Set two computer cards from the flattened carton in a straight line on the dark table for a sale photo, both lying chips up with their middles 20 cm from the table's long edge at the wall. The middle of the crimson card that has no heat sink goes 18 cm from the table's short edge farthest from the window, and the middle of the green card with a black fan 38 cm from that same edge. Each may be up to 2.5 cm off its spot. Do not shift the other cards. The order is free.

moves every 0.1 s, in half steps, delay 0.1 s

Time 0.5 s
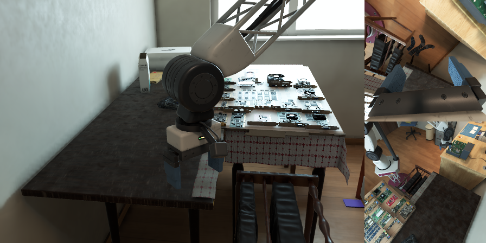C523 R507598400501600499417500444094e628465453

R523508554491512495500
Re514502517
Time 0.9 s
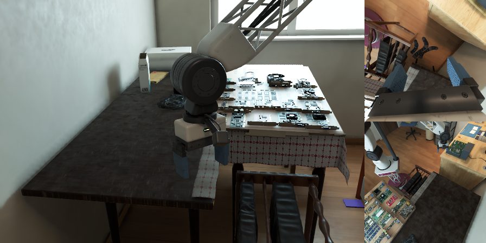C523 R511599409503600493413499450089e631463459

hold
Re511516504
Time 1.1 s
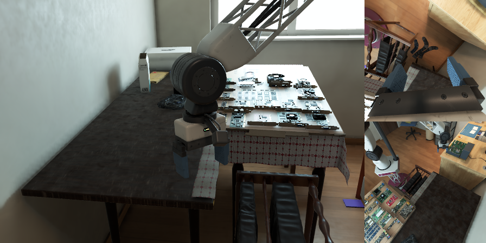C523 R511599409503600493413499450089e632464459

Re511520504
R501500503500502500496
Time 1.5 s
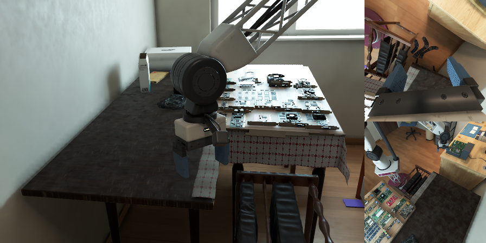C523 R511599410503600493413499451089e634467460

R520506550490512497500e526504531
Re518510517
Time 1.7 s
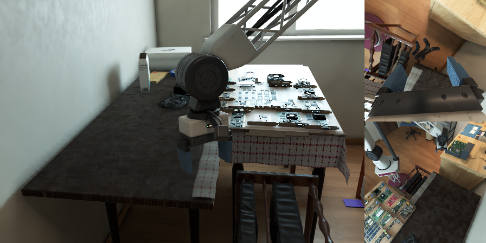C523 R514600416504599489410498456085e637467463

Re512514507
Re510516503
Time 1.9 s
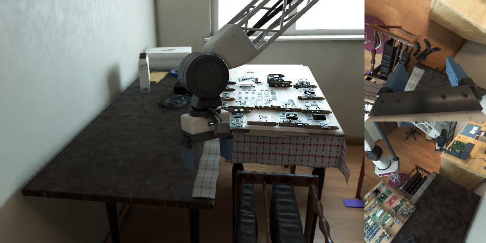C523 R514600418504599487410498457085e639468465

R500500500500502500495e510516503
R508502518496506500500e516508513
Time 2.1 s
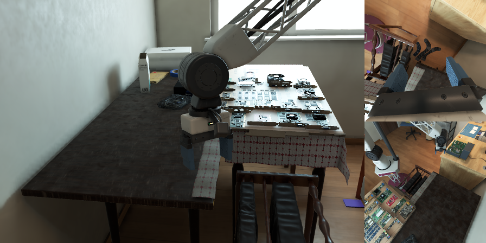C523 R514600418504599488410498457085e640470465

R520506546490512497500e524498527
R527508563488518498495e537504537
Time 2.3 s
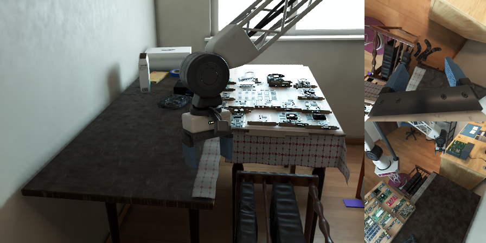C523 R516601421504599485408498460080e641471467

R527508563487520499500e546516537
R525508562487520499494e548520536
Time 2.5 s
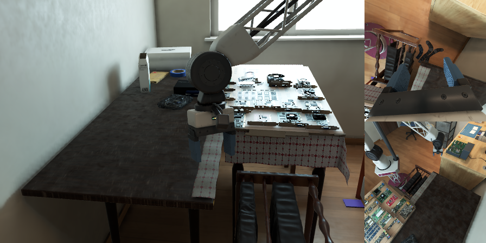C523 R519601427504598480406497467075e645471470

R528510568485522498500e544512536
R530508574484526500494e542500535
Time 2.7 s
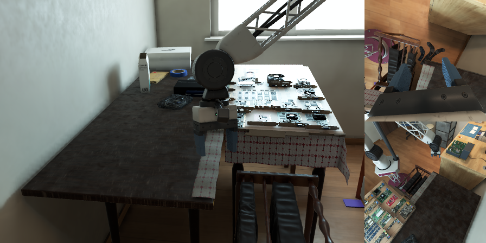C523 R521602434502597475404496474069e650473474

R530510578484528500500e542494535
R531510579484530500494
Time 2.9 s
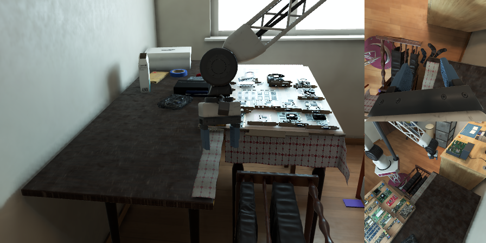C523 R524603440500595470402495482063e655473478

R531510579483530502500
R530508578485532503495
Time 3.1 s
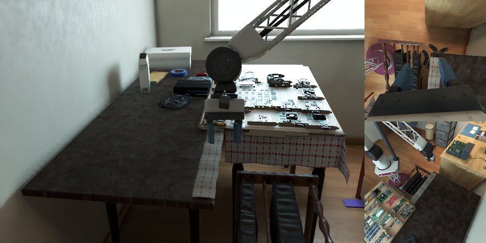C523 R527604449497593464400494493057e659473482

R530510578485532503500
R530510578485532506494
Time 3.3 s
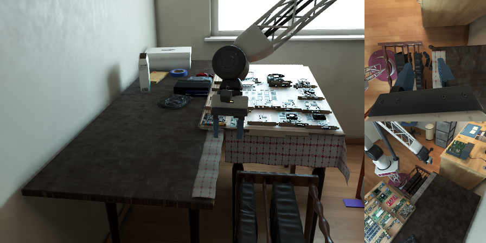C523 R531605459490590458401492508052e664472485

R529510580485534506500
R529510580486536504495
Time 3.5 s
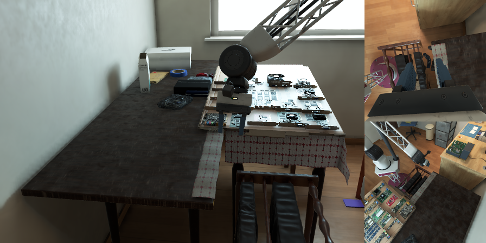C523 R534606468482587455403491521046e669472487

R529508580488536505500e549506514
R529508580489536508495
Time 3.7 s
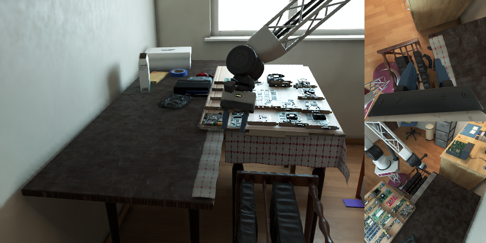C523 R536607474477585453405491531041e674472489

R530512581489536508500
R528510582490536506495
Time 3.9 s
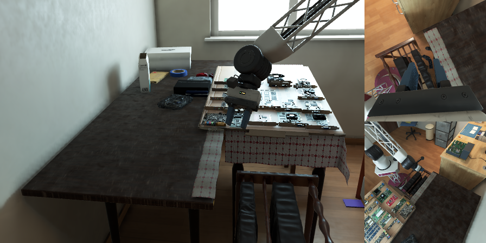C523 R540608485466582453412490547036e679473491

R528510582490536506500
R529510583492538507496
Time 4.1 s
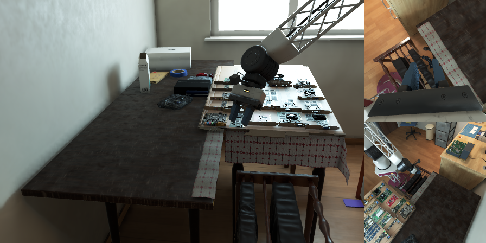C523 R543609494458579455419491558031e684473492

R529510583493538508500
R527510584494536506500e540516497
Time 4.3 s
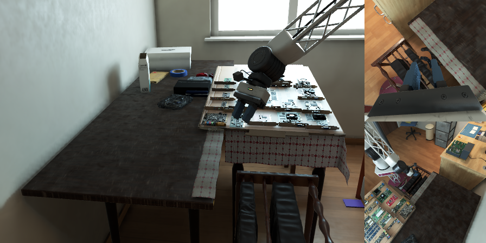C523 R546610503450576459429491570027e688474492

R528510585494536506500
R531510584494536506500
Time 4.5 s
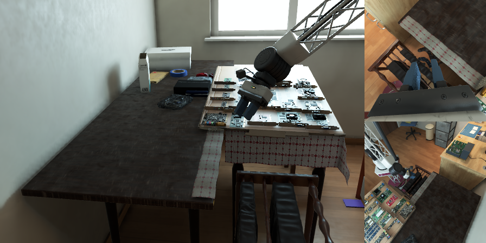C523 R549611512443574464439491579027e692476492

R531510584494536506500
R528510585495536504497
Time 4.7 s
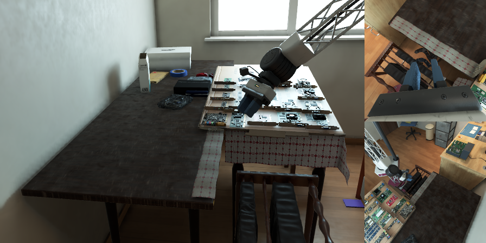C523 R553613521437572470450492586027e696477491

R528508585497536505500
R530512586497536505500
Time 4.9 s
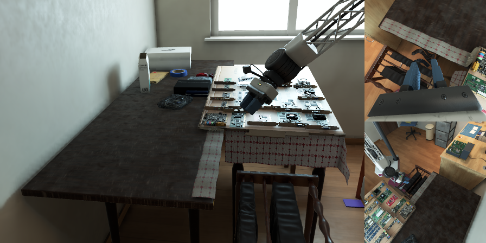C523 R556613531433570478462493592027e698478491

R531512584496534503500
R531516584496532503500
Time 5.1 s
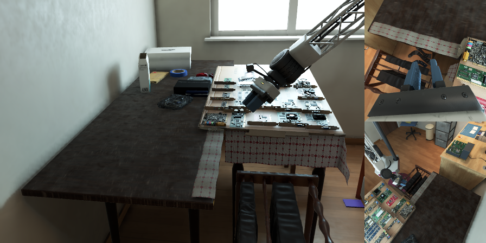C523 R559615540429569486475494597024e701480490

R531516584496532503500e511522497
R531518584496532503500
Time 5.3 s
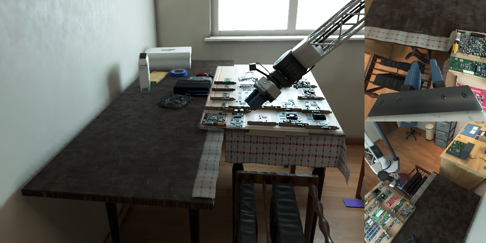C523 R563616549427568493486495599024e701481490

R529524583497530501500
R530528581497530501500
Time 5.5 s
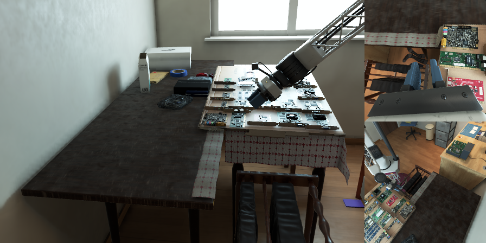C523 R565618556426567498495497600024e702484490

R527528570498526499500
R522530558498520499500
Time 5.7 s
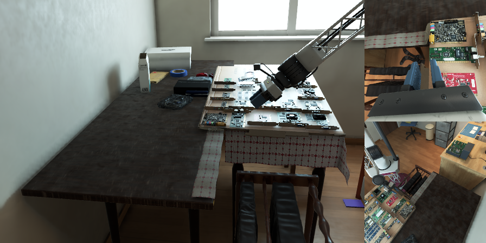C523 R569622566426567507508498600024e701486491

R515524543498514499500
R511518529498510499500
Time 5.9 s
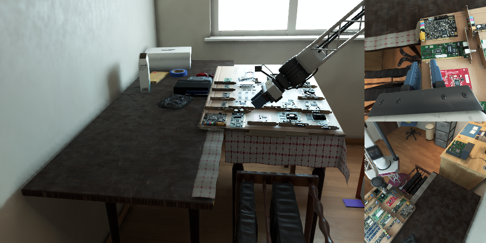C523 R571624571427568511513499599024e700487492

R506512515498506499500
R502504505
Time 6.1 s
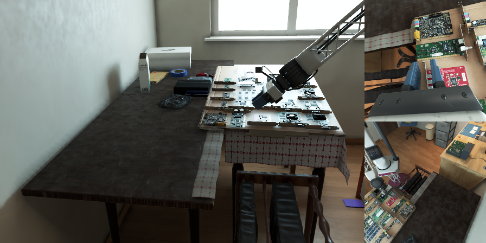C523 R572626574428568513517500598024e699488494

hold
hold
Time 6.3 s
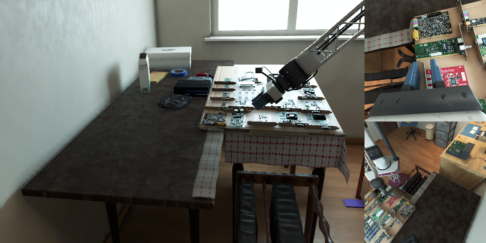C523 R573627575428568513518500598024e699488494

R490516497500500496500
R482536492499500493500
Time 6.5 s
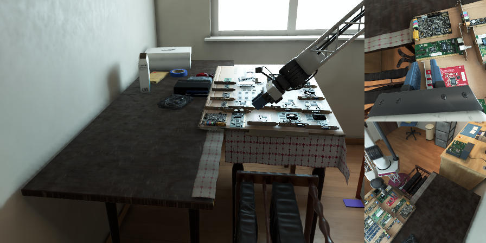C523 R572627575428568513518500598024e699488494

R478550490498500492500
R480556491498500492500
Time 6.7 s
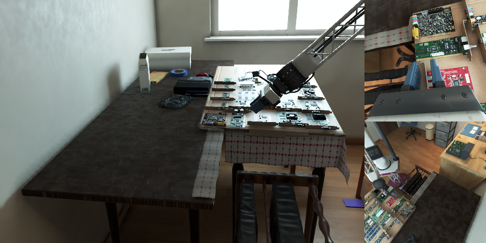C523 R571630574430570513518500598024e696489496

R487552495
R495542497
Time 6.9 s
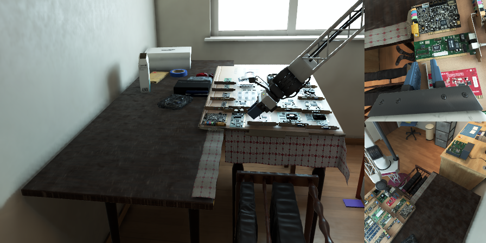C523 R568638573433573512518500598024e691490499

R498528499e485512510
R500518500
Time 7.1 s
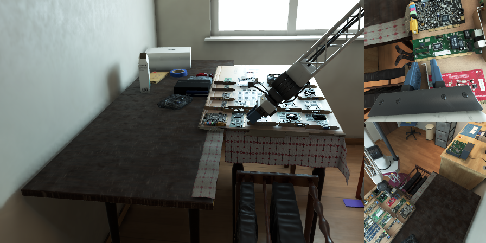C523 R568642573433573512518500598024e689493500

hold
hold
